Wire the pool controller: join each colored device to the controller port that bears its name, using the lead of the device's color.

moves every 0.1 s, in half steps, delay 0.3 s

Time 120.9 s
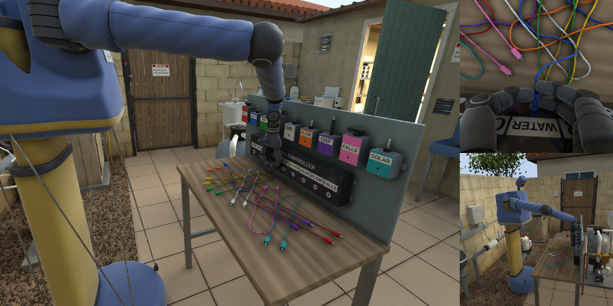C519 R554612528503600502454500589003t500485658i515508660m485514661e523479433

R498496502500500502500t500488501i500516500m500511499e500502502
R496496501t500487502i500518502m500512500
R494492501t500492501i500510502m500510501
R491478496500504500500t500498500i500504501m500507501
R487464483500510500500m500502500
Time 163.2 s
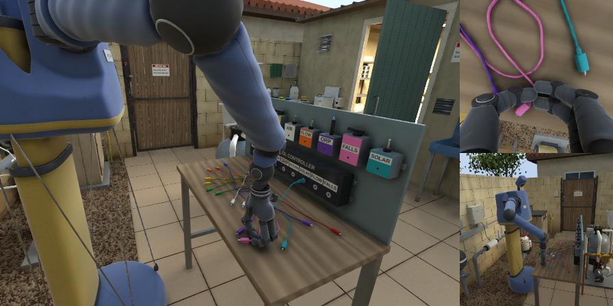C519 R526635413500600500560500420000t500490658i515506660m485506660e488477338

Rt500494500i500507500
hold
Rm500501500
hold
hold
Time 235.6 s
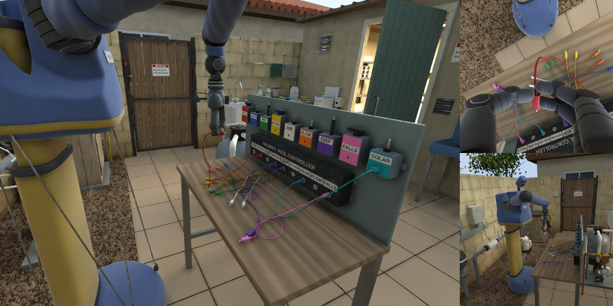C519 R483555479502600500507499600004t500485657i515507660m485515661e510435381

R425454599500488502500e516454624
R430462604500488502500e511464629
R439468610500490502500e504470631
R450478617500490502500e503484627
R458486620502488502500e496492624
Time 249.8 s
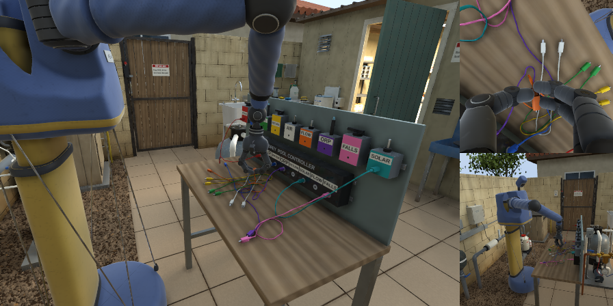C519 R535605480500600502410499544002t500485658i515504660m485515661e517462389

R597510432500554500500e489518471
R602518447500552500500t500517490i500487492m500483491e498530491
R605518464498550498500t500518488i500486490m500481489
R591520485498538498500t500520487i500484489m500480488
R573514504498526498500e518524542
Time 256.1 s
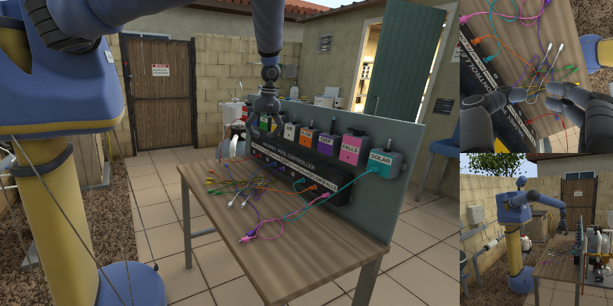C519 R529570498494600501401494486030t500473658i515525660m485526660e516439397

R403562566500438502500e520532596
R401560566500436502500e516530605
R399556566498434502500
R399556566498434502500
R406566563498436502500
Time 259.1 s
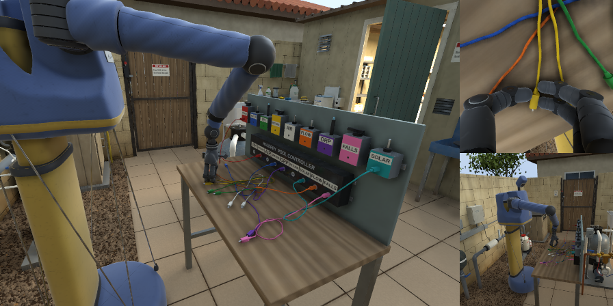C519 R478636530500600500482500402008t500481659i515510660m485514660e521485453

Ri500495500
Rt500509496i500495496m500494497
Rt500517492i500490493m500488494
Rt500522487i500485489m500483490
R498500502i500485490
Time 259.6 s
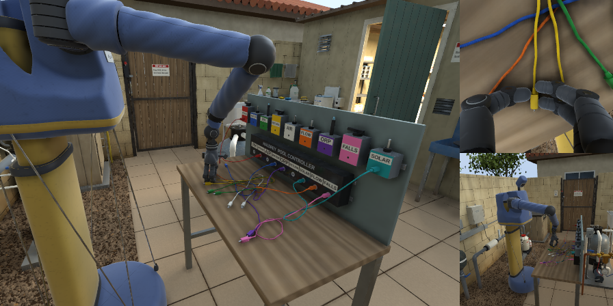C519 R478636530500600500482500402007t500480658i515506660m485514660e521485453

R498498502i500484490m500483491
R498486500500502500500t500519489
R500470498500506500500t500518490i500485491m500484492
R512446492500518500500t500515492i500487493m500487493e507466473
R524428482500532500500t500514493i500488494m500487494e509454457
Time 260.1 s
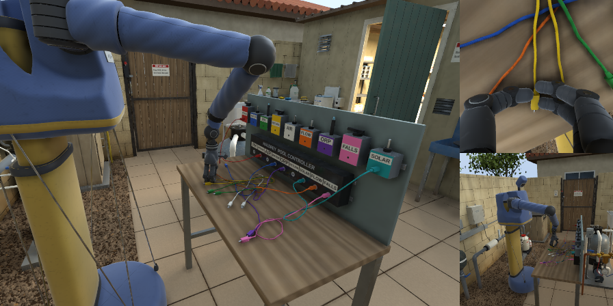C519 R478635530500600500481500402003t500484657i515507659m485513660e521485453

R538428471500546500500t500515492i500487492m500486493e511452435
R555438460500554500500t500517490i500485491m500485492e508464420
R562454453500558502500t500519488i500483489m500483490e505474413
R566462454500560502500t500520488i500482489m500482490
R567472452500558500500
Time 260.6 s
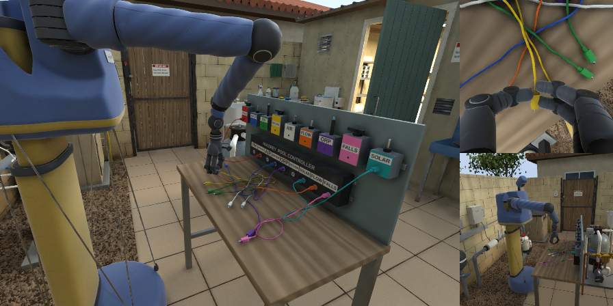C519 R487620523500600501450501413004t500484658i515507661m485513661e523474439

R567474452500558500500
R567476450500558500500
R569476449498558500500
R569478449498560500500
R569480451500560500500e490494439
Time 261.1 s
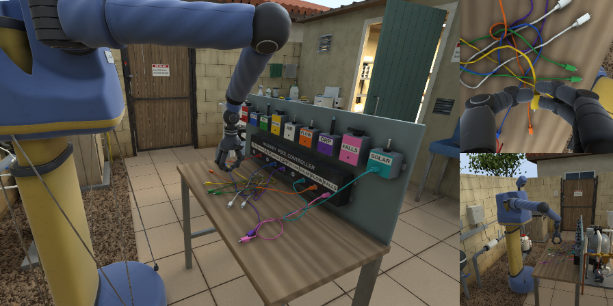C519 R507611509499600501410500457003t500484658i515507661m485513661e523470417

R569484451500558500500
R568486454500558500500
R564490458498558500500
R560492465498558498500
R556494473500558498500e494508476
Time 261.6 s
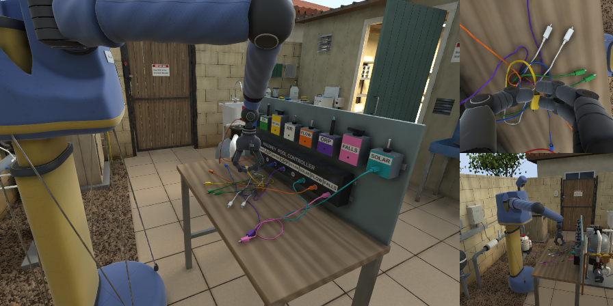C519 R525608497499600502400499506003t500484658i515507661m485513661e520469400

R553498478500558498500e495508483
R550500485500558498500e498518491
R548504493500558498500e498522498
R551510498500558500500e504524513
R558512505500554500500
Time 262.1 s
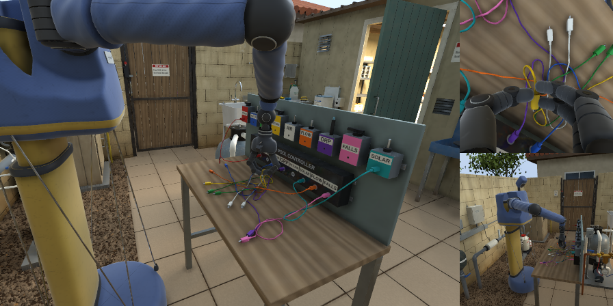C519 R542607489501600502421500562003t500484658i515507661m485513661e518472393

R561514512500544498500
R558512518498534498500
R542510516498520498500
R524504513500510498500
R509500506t500519488
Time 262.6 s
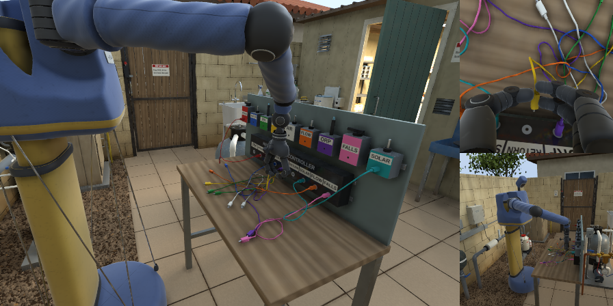C519 R558612492501600501453500588003t500484658i515507661m485513661e519477399

Rt500515491i500486492m500485492
Rt500514492i500487492m500486493
hold
hold
hold
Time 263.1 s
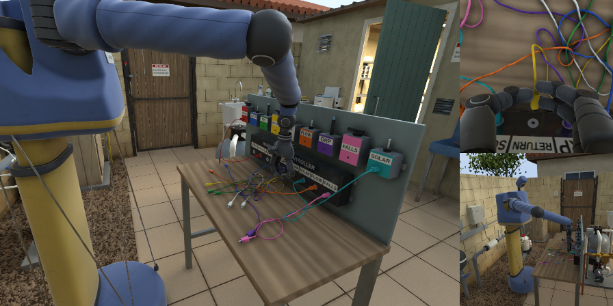C519 R561612493501600501456500590003t500484658i515507661m485513661e520479401

hold
hold
R496496501
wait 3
R504498503
R511498506498498502500
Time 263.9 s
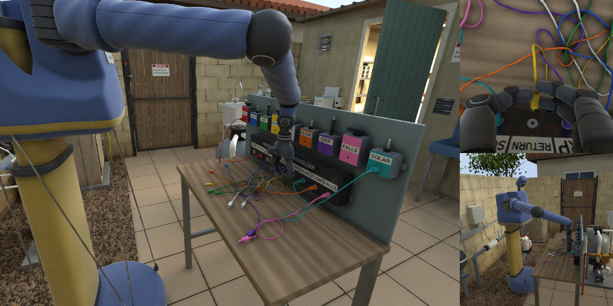C519 R560612493501600501456500590003t500484658i515507661m485513661e520479401

R516498509498496502500
R522498511498496502500
R520498510500496500500
R515496509500498500500
R511496506
R511496506e506498524
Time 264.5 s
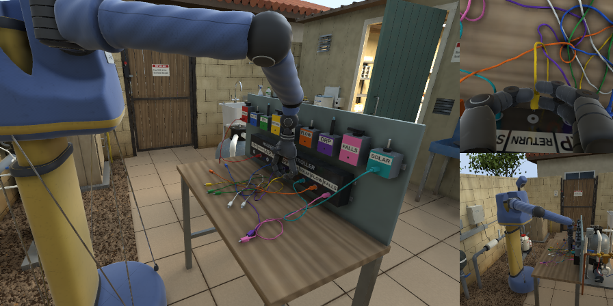C519 R565613495500600500453500588003t500484658i515507661m485513661e521479407

R511496508e504498521
R509496508
R507496505t500517490i500485491m500484491
Rt500519489i500483490m500483490
Rt500520487i500482489m500481489
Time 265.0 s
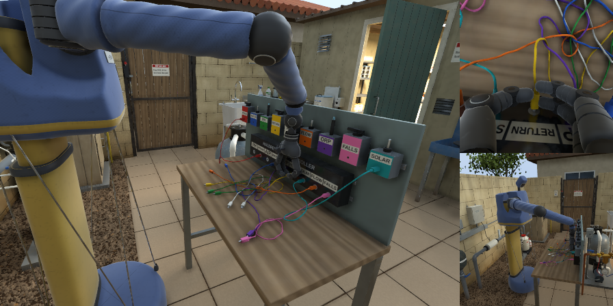C519 R568613496500600500453500588003t500484658i515507661m485513661e521478410

hold
Rt500520487i500482488
R509494506501500496500
R513492509503500495500
R518490512503500495500
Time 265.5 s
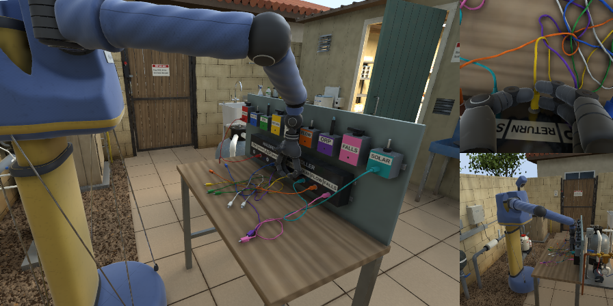C519 R568613496500600500453500588003t500484658i515507661m485513661e521478410

R522490513
R516492511501500496500
hold
hold
R511494506i500482489
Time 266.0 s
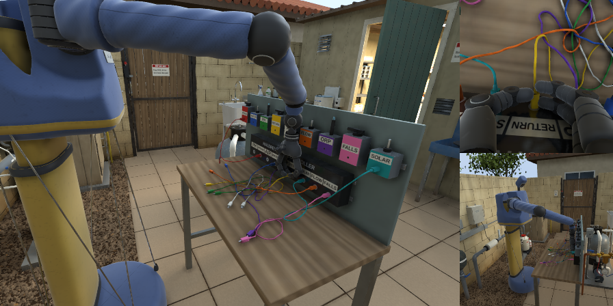C519 R570612497503600501452501588003t500484658i515507660m485513661e521478409

R505494505500500500500t500513491i500490493m500488492
R502496502t500500497i500506498m500502496
R498496502t500490501i500515499m500511498
Rt500488502i500517500m500513499
R496492501t500488503i500516501
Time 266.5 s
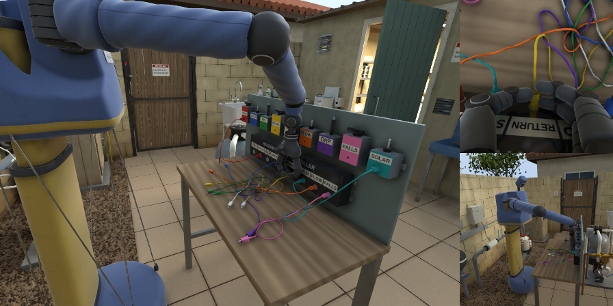C519 R570612497503600501452501588004t500484658i515507660m485513661e521479409

R492478500t500495500i500508501m500505501
R492456500500496500500t500500499m500501500
R490420500500490500500
R484392499500486500500i500499500e498438479
R474376499500476502500e495426473
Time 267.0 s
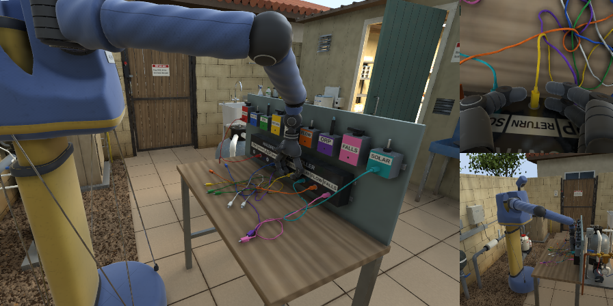C519 R569610497504600501452501588032t500472659i515526660m485526660e521476407

R464378499500464502500e493426476
R451406500499448504500
R441444500499436504500
R434492503501430504500
R436522504501428504500
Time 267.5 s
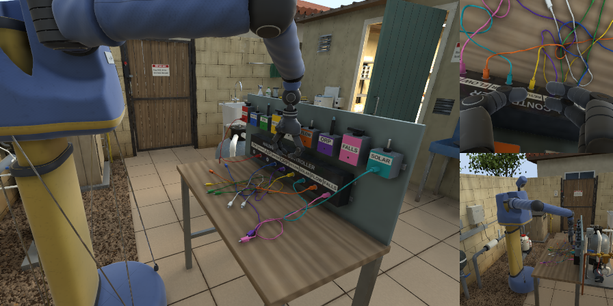C519 R563582496503600503433500574030t500473658i515525660m485526660e519457399

R436538506499430504500e503508507
R433542507499430504500e504508511
R431544507499430504500e505508517
R430544504499430504500
R429542506499430504500
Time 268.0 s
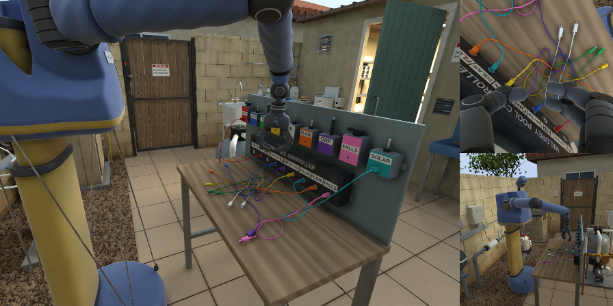C519 R545585497498600503401497512030t500473658i515525660m485526660e519456398

R428546504497430504500
R427546506498430502500
R427544506498430502500e508510532
R427542506498430502500e508506540
R429540506498432502500e507510544
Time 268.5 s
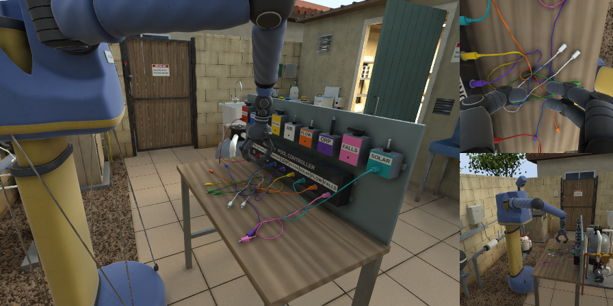C519 R528597497494600499411494454030t500473658i515525660m485526660e520459404

R429536506498432502500e506512540
R428534504498430502500e506516542
R430526504498430502500e504536529
R429522506498430500500
R428522504496430499500
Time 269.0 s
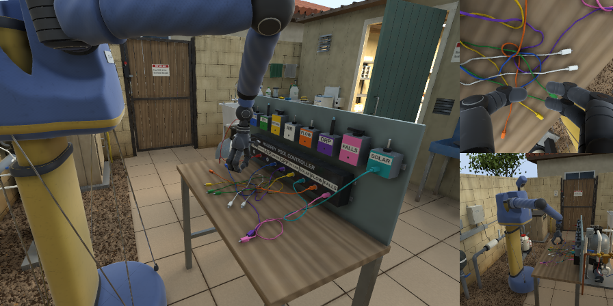C519 R509609498496600493458492410030t500473658i515525660m485526660e522461416

R433512507496430499500
R436520506496432499500
R442530503498436500500
R455540501498446500500e499570504
R467546500498456498500
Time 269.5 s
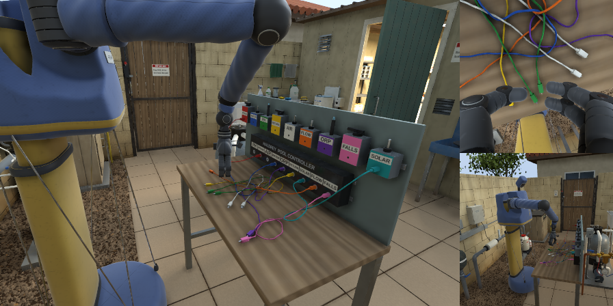C519 R491614499502599489522489403030t500473658i515525660m485526660e523466428

R480542498500472498500
R491528502500486498500
R495514503
hold
R498496502500500500500
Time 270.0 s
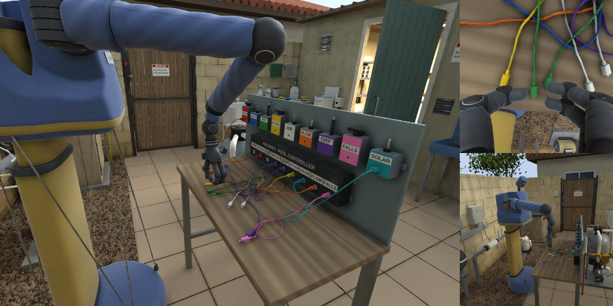C519 R483625499507599490559488420030t500473658i515525660m485526660e523479432

hold
R498500500t500504500i500496500m500496500
R498508500i500495500m500495500
R496518499t500504500i500495500
R494528499t500503500i500495500m500495500
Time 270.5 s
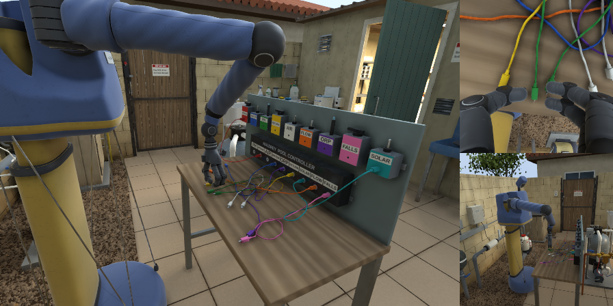C519 R482627499507599490560488421030t500473658i515525660m485526660e523479432

R494534499t500503500i500495500m500495500e495544483
R494528499t500503500i500495500m500495500e493552474
R496518497502500500500t500503500i500495500m500495500e492542470
R496510497505500505500t500504500i500495500m500495500e494524456
R498506500511500508500t500504500i500497501m500495500
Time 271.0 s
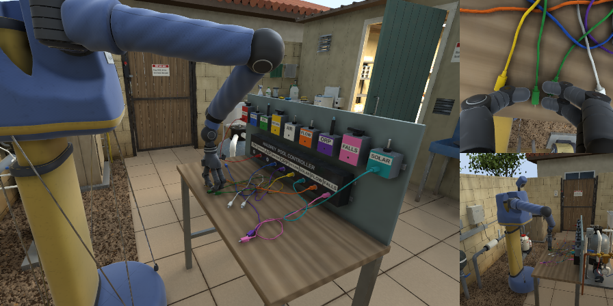C519 R482634499507599490560488421016t500479659i515518660m485518660e522488430

R498508498512500511500t500504500i500497501m500495500
R498510498514500511500t500504500m500495500
Rt500500499i500502502m500499500
Rt500507495i500497499m500495497
R496514501503500505500t500515490i500491496m500489493
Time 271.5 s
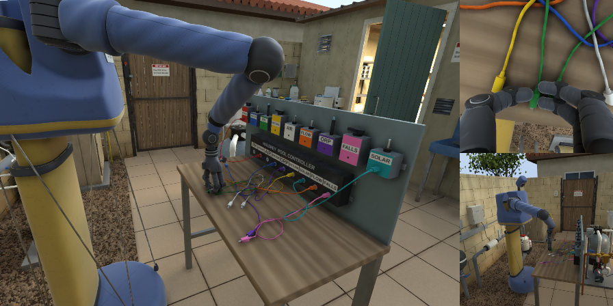C519 R482634499503600496560495420006t500483659i515511658m485512660e521490418

Rt500520486i500487493m500484490
R496512501
Rt500520486i500490496m500482490
Rt500520487i500496500
Rm500480491
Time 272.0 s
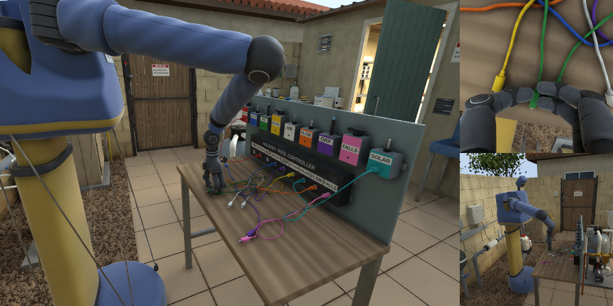C519 R482635499501600498560498420000t500485658i515502652m485514660e521491417

R498498502500500500500i500497500
hold
Rt500520486i500495498m500477488
hold
Rm500475487
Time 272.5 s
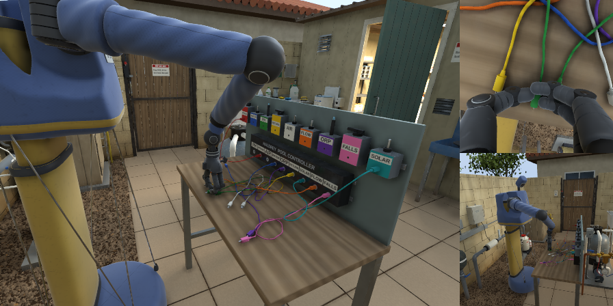C519 R481634499501600498560497420000t500487659i515500654m485515661e521490418

R498498502500500500500
R498498502
R498498502
hold
Rt500520486i500494497m500475485
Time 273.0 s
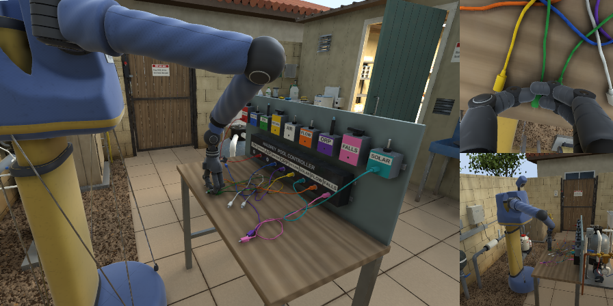C519 R482634499501600498560498420000t500487659i515499654m485515662e521490418

hold
hold
hold
Rt500518488i500495497m500478487
Rt500508496i500498499m500490496
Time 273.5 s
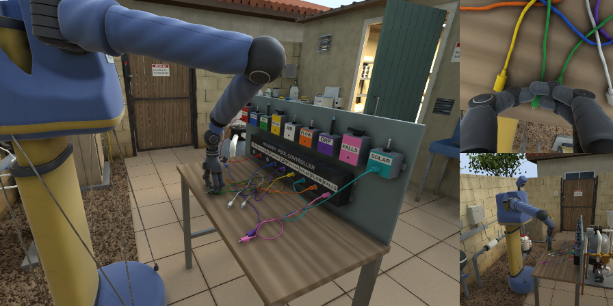C519 R482634499501600498560498420000t500487659i515499654m485515663e521490418

Rt500499500i500501500m500501500
Rt500498500i500502500m500502500
Rt500497499i500503500m500504500
Rt500496499i500504500m500505500
Rt500491499i500516502m500510499
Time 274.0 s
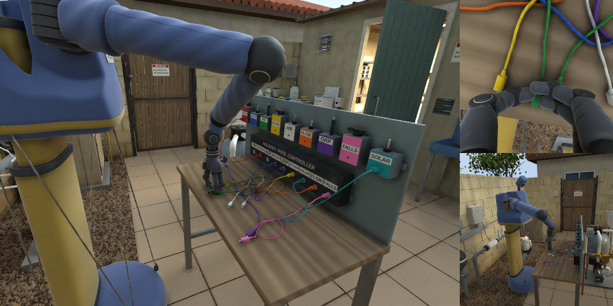C519 R482634499501600498560498420000t500486660i515500655m485515662e521490418

Rt500491500i500518504m500512499
Ri500516504m500510498
Rt500498500i500513504m500501499
Ri500510503m500496499
Ri500508503m500495500
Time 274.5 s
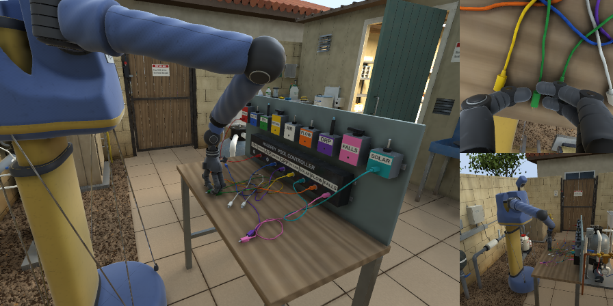C519 R481634499501600498560498420021t500477659i515515657m485526661e521490418

hold
hold
Rm500499500
Ri500500501
Ri500499501
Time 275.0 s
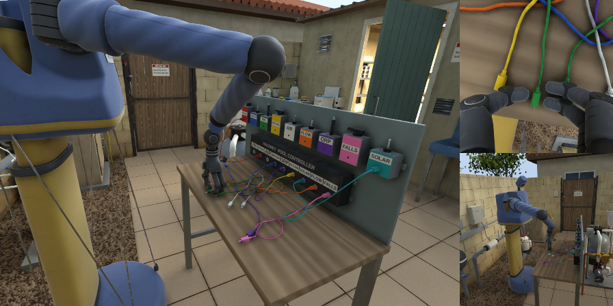C519 R481634499501600498560497420026t500476659i515526660m485523660e521490418

Ri500498501
Rt500503500i500497500m500497500
R500508500502500502500t500505499i500494499m500495500
R500516498505498503500t500504500i500494499m500495500
R500516498t500503500i500496500m500495500
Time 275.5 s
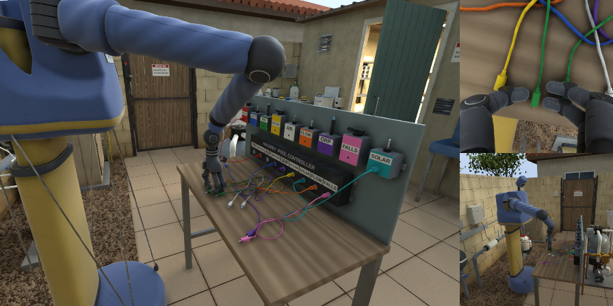C519 R481634499501600497560497420025t500476659i515525661m485523660e521490418

Rt500502500i500499502m500495500
Rt500503500i500499503m500495500
Rt500504500m500495500
Rt500504500i500500503m500495500
Rt500499499i500499503m500501500
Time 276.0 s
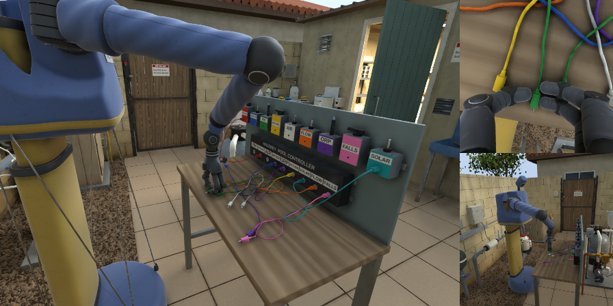C519 R482635499502600499560498420011t500481659i515514657m485515660e521491417

Ri500499503m500501500
Ri500499503
Ri500499503
Ri500498502
Ri500497502
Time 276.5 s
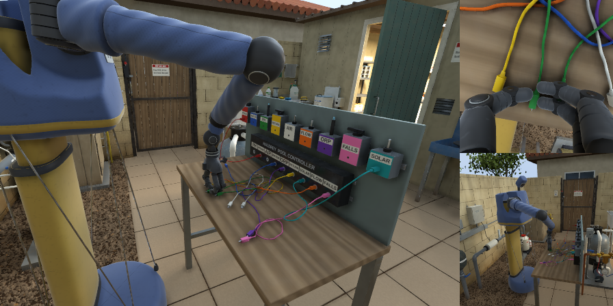C519 R482635499502600499560498420006t500482658i515508658m485512659e521491417

Rt500508497i500498500m500495498
R496504501t500515492i500493496m500489494
Rt500521487i500488492m500483490
Rt500519489i500487493
hold
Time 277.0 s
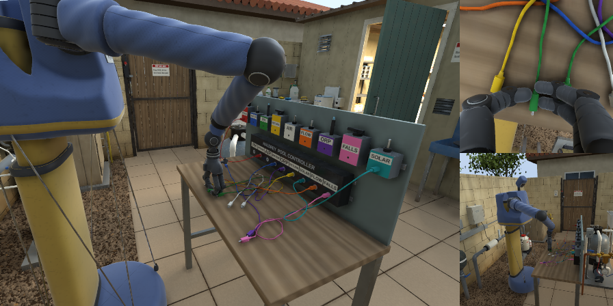C519 R482636499500600500560500420004t500483658i515506658m485513660e520491415

Rt500518489m500483491
hold
hold
hold
hold
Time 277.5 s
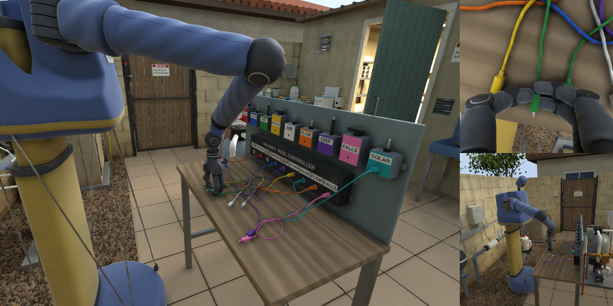C519 R482636499500600500560500420001t500486657i515505657m485513660e520491415

R496488501500504500500
R497472505500510500500
R501450515500524500500
R507434526500538500500
R511434539500550500500
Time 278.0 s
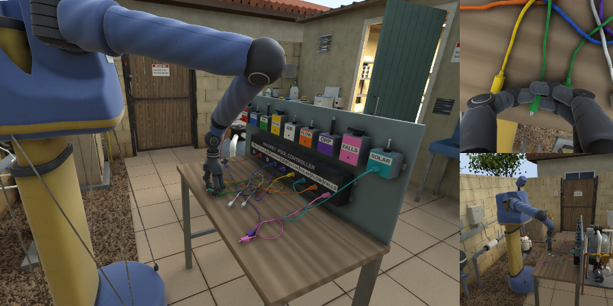C519 R482635499500600500559500419000t500487656i515499655m485514660e521490415

R513442547500556502500
R518456555500560502500e504486531
R518466555498562500500e505490538
R517472556498562500500e503500535
R517474556500560500500e502502533
